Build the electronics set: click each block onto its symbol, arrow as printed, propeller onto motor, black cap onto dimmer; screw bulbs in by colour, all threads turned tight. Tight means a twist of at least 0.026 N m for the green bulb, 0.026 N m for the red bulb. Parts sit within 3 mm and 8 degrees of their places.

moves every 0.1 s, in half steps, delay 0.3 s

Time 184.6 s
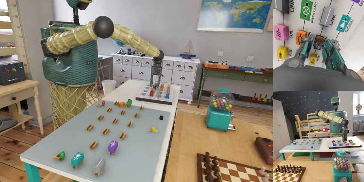C521 R541600549496600500403497524038e454499480

R444492402500502500500e430482424
R442498403e428488426
R442500403500502500500e425492429
R441500401e421494431
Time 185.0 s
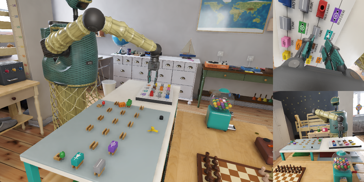C521 R532590535497600500403497525035e442492468

R441500401500502500500e421496435
R442500403500502500500e420496439
R443500405500502500500e419498444
R444498402497502499500e419500448
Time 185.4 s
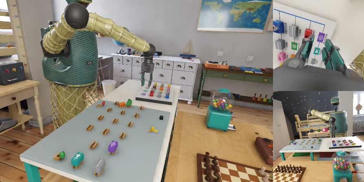C521 R519589514498600500404498526035e425490452

R444500402e417506451
R445500404500502500500e417506455
R448504416e425506463
R456506428500502500500e438508471
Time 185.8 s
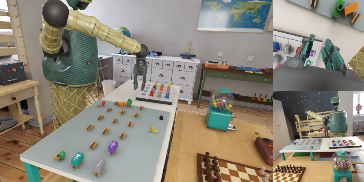C521 R505589490500600500404500528035e402490437

R472508452498502501500e460508481
R485508473
R494506489
hold
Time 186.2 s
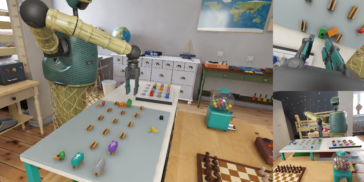C521 R494590472500600500404500529035e389492430

hold
hold
hold
R501518502
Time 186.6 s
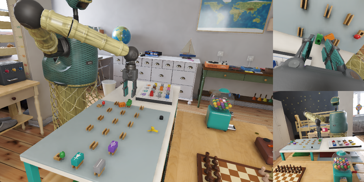C521 R493591470500600500404500529035e388492430

R499538503502502499500
R499548503
R500544500e506522494
R500532500e507520496
R500520500e503512497
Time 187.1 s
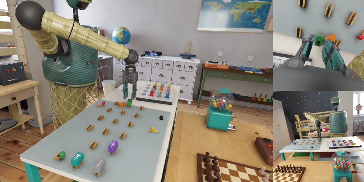C521 R493597470500600500405500530035e389493430

hold
R501502502
R501500502499500498465
R500500500
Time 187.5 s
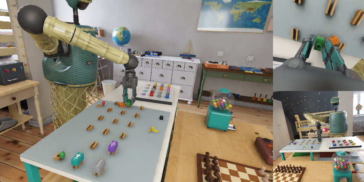C521 R493603470500600500405500530035e390497429

R500498500500500500500
hold
R500500500
hold
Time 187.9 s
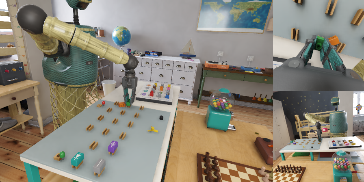C521 R493603470501600500405500530022e390497429

hold
hold
R500484500
R501466504
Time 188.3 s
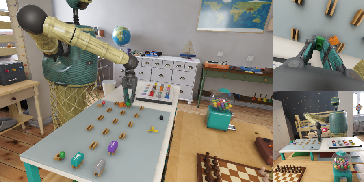C521 R493603470500600500405500530022e390497429

R511442515e501476508
R526430529e516470518
R547442548e543472528
R563466566500498500500e568484537
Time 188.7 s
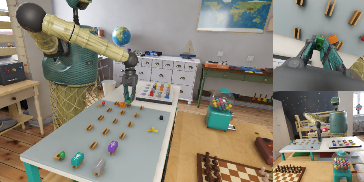C521 R493598471500600500405500530022e390495429

R574486575500498500500e583494543
R574496575500498500500e586500546
R572500576500498500500e582502547
R572498576499498498500e581504550
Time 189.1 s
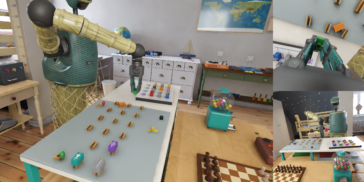C521 R507588484500600500404500529022e403490437

R573500578499498498500e578506553
R573500578499496498500e578512555
R573500578e575512558
R572500576e572512561
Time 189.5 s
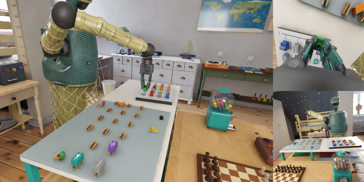C521 R522587500500600500404500528022e421491449

R572502576501498497500e571516564
R570506574e567516565
R560514563500498500500e558522557
R547522550499498498500e546526544
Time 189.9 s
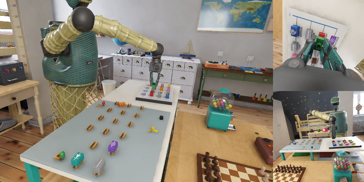C521 R536588515500600500404500526022e434493458

R528524529499498498500
R512520513
R503510503
hold
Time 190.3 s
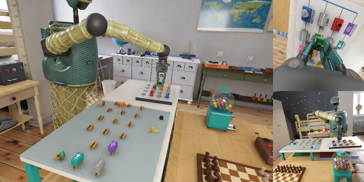C521 R549592528500600500403500525022e448499472

hold
hold
hold
R499500498
hold
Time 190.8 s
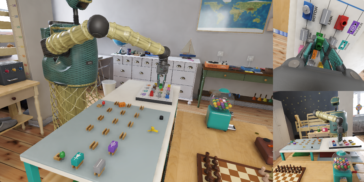C521 R549593528500600500403500524022e449499473

hold
hold
R502510499502500499500
R501522497
R501528497
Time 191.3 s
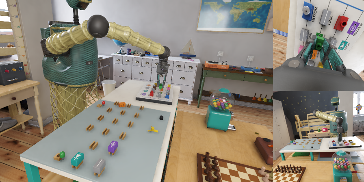C521 R549593528500600500403500524022e449499473

R500526500
R501522502
R500522500
R500530500e503522495
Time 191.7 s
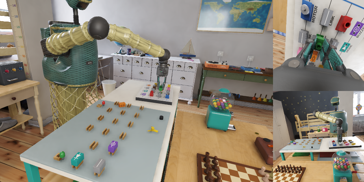C521 R550598528500600501403500524022e449502472

R499538498500500500500
R499538498
R501548497
R499550498
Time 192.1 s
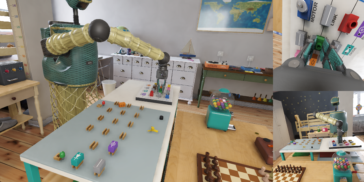C521 R550603528501600501403500524022e450505472

R499548498
R499530498
R500514500
R500510500
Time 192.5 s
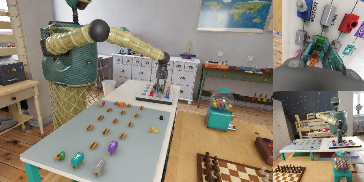C521 R550603528501600501403501524022e451505473

hold
hold
R500500500e500510494
R500494500e498504494
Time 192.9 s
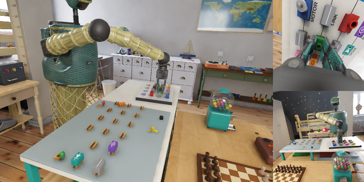C521 R550603528501600501403501524022e450504473

Re500498500
hold
R499494498
hold
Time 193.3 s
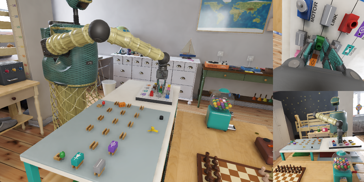C521 R550603528501600501403500524022e450505472

hold
R499494498500500500516
hold
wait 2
R501502502
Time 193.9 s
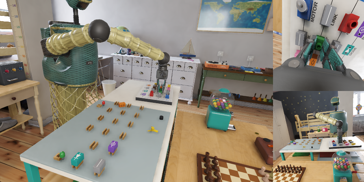C521 R550603528501600501403501524022e450505472

R501502504
hold
hold
hold
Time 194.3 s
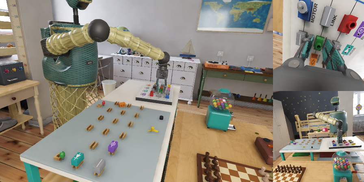C521 R550602528501600501403500524038e450505472

hold
hold
R499500498
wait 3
R498484501
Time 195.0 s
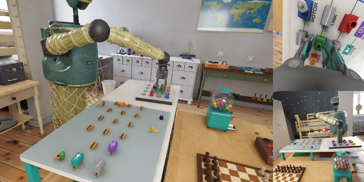C521 R550602528501600501403500524038e450505472

R497468497
R488458487498506501500
R473460475494512502500
R461470464489524506500e475460489
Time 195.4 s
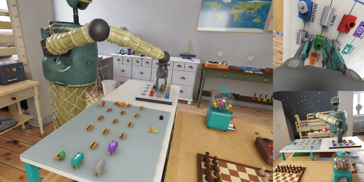C521 R550600528501600501403500524038e450504472

R458484459483536507522e480460498
R454494456480544510500e491460511
R453496456477550514500e498462520
R450498455478554517500e500470521
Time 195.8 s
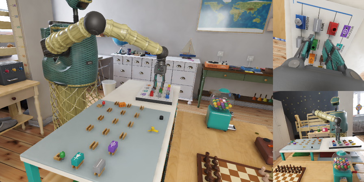C521 R543593521498600495407500537038e445496470

R451500452479556519500e504480520
R451500452480556523500e505488515
R452500454483556524500e506496511
R451500457485556526500e505506503
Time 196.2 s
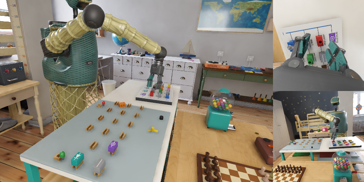C521 R532592510481597482431500573060e443487473

R451500457489554526500
R453500456492554528500
R453500458494554527500
R451500459496554528500e491526471
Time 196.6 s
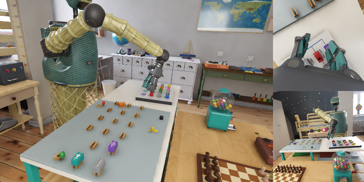C521 R522592502460590484462500592060e444487474

R451500457499556530500e486532462
R453500456503556529500e480532456
R453500458505554528500e472530452
R452498461508554527500e466530446
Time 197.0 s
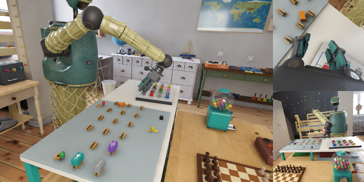C521 R512592493439579502502499600060e442490470

R453498458512554525500e456530441
R453498456514554525500e448532435
R453500458516554524500
R454500460519554521500
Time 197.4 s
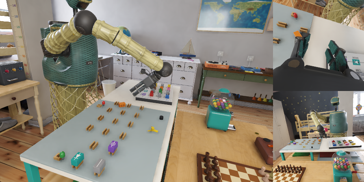C521 R501592484431565533542499591060e436496459

R456500459521552519500
R456500459519548515500
R458504461516540512500
R468506470513528508500
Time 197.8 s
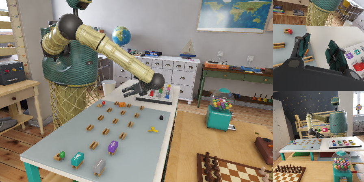C521 R491592475442547566575499566060e423502445

R482508483508518504500e462520472
R492506494e481512485
R497502499
R500498500500500500500
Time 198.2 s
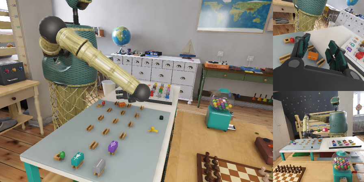C521 R483592467459535584590499544060e408506434

hold
hold
R501500502
R503500503
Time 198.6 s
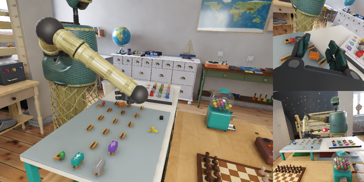C521 R483593467460534585591499542060e405508432

hold
hold
hold
R499508503502500499500
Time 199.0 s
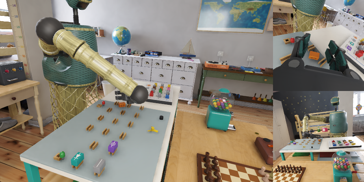C521 R483593467460534585591499542060e405508432

R499520504502500499492
R499528504502500499500
R501532502
R501530502
R500526500
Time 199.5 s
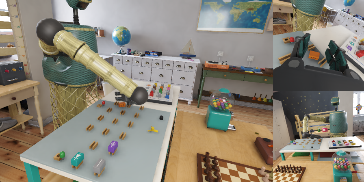C521 R483596467460534585591499542051e406510432

R500518500499500498500
R498512501
hold
hold
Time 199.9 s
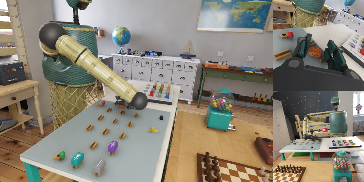C521 R483602467460533586590498543052e408513432

R500498500500500500475
hold
hold
hold
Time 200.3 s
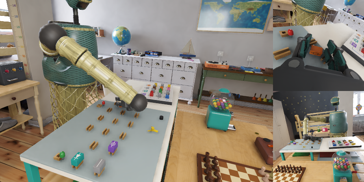C521 R483603467461534586590498542052e408514432

R501500502
hold
hold
hold
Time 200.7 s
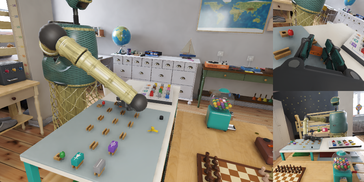C521 R483603467461533586590498542038e408514432

R500500500
Re494508495
Re486522488
Re475534481
R501500502e470542478
Re470550478
Re469548481
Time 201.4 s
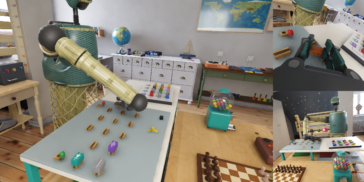C521 R483603467460534586590498543038e405518430

R500500500e471552482
Re474550485
R500494500e477540488
R500480500e483512493
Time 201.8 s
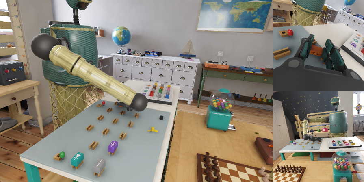C521 R483603468461534585590498543038e399528426

R504464511
R512454538495498497500
R522458564490494495500
R530476583480488490500e538458520
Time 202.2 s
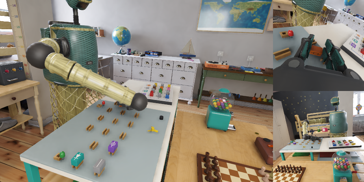C521 R483600467461534586591498542038e395532424

R532492588474482485500e544454526
R533500590469480481500e552450532
R533500590466480477500e551442536
R533500590467478475500e553438542
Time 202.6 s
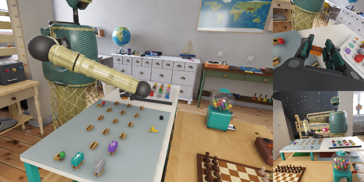C521 R487594479458542581588498547038e399525426

R535500590466478473500e554438546
R535502592468478472500e556440551
R535500592469478470500e554436556
R535500590471478469500e553438561
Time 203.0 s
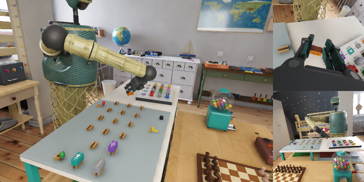C521 R495594501456569557577497563038e414510437

R535500590473478469500e550438564
R533500590475478468500e549440568
R533500590475478466500e546440573
R535500590476478465500e544438578
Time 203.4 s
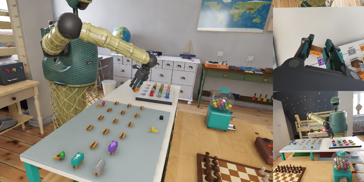C521 R502594519464586535567498575038e424500447

R535500592478478465500e543442583
R535498592480478462500e540444588
R535498592482478462500e536444594
R535500590484478461500e533446597
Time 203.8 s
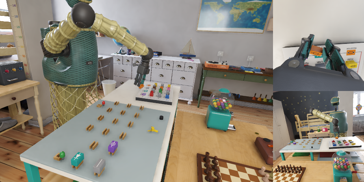C521 R509595538482598513552498585038e435487463

R533504586484480463500e529450600
R531512578487480464500e527458598
R525516566490482469500e523470585
R516518539495488477500
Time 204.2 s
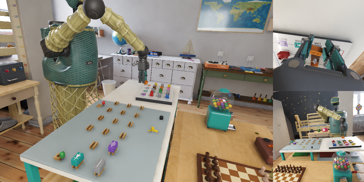C521 R517595558509600497537499593038e443475483

R507516517498494486500
R503508503
hold
hold
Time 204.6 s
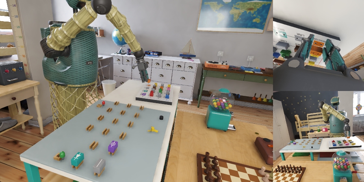C521 R523598572531595492525500597038e448468501

hold
hold
R499500498
hold
hold
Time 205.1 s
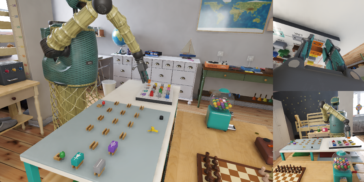C521 R523599572533594492524500597038e449468503

hold
R502508499500498500500
R504516499502496499500
R502516499
R499510498
